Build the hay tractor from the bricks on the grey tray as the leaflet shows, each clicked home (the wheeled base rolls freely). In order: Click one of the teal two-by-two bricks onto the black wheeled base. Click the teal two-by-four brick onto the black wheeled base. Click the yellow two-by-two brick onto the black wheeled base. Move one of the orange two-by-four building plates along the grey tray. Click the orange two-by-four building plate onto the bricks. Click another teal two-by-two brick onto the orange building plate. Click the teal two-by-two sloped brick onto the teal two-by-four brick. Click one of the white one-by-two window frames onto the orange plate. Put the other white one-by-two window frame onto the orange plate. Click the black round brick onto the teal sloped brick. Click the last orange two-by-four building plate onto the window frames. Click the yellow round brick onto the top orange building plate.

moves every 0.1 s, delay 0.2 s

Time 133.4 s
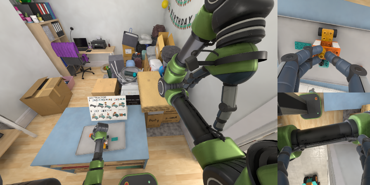C545 R547548294500600500492500600126t500425646i512574647m488574647e541574338 L421718323505600501402506482003t500510644i512490646m488489646e446659240

L500505499m500511495
hold
L500505498
hold
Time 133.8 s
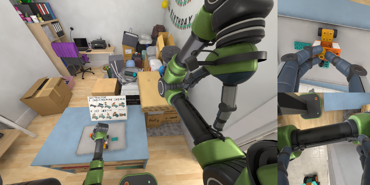C545 R547548294500600500492500600126t500425646i512574647m488574647e541574338 L420719324505600502402506482003t500510644i512490645m488490646e445659240

hold
L500502498t500495498i500504499m500506498
L500500498t500499500i500501500m500501500
L500499498t500501500i500499500m500499500
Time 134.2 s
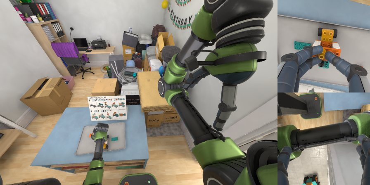C545 R547548294500600500492500600126t500425646i512574647m488574647e541574339 L420719324505600502402506482003t500510644i512490645m488490646e445659240

L500499498t500503500i500497500m500498500
L500498498t500503500i500497500m500497500
L501494498
L502483496
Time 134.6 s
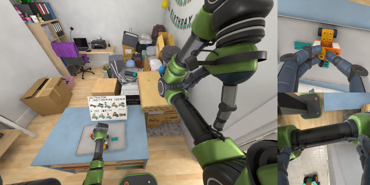C545 R547548294500600500492500600126t500425646i512574647m488574647e541574338 L421719323506600501402506482008t500513644i512487645m488488646e446659239

L503469491
L506452480t500501500m500499500
L509441468t500505500i500496500m500495500
L511442463t500514501i500487501m500487501
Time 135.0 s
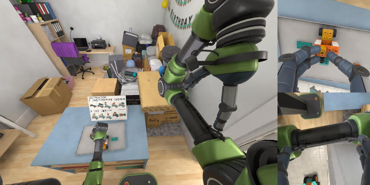C545 R547548294500600500492500600126t500425646i512574647m488574647e541574338 L421713322505600502402505482011t500514645i512486646m488486646e446659238

L511450463t500518501i500482501m500483501
L509464470t500515501
L506477478i500491500
L504488487m500496500
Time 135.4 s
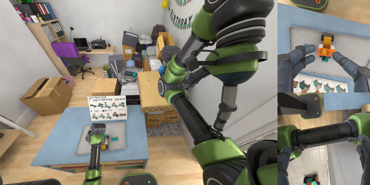C545 R547548294500600500492500600126t500425646i512574647m488574647e541574338 L424695311505600502402505482038t500528646i512473647m488473647e447658230

hold
L501498497
hold
hold
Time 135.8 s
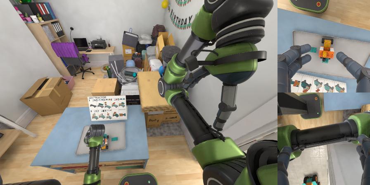C545 R547548294500600500492500600126t500425646i512574647m488574647e541574338 L426690307505600502402506482049t500534646i512467647m488468647e447658226

hold
hold
L500500498
hold
hold
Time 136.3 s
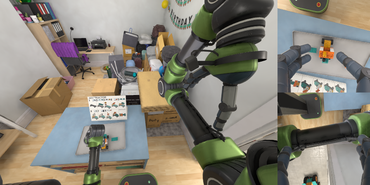C545 R547548294500600500492500600126t500425646i512574647m488574647e541574338 L426690306505600501402506482050t500534646i512467647m488467647e447658226

L500500499
hold
hold
hold
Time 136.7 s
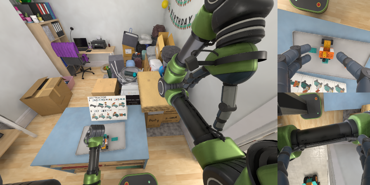C545 R547548294500600500492500600126t500425646i512574647m488574647e541574338 L426691306505600501402506482050t500534646i512467647m488467647e447658226

hold
hold
hold
hold
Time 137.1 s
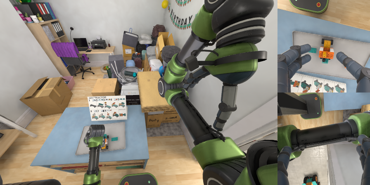C545 R547548294500600500492500600126t500425646i512574647m488574647e541574338 L426691306505600501402506482050t500534646i512467647m488467647e447658226

done
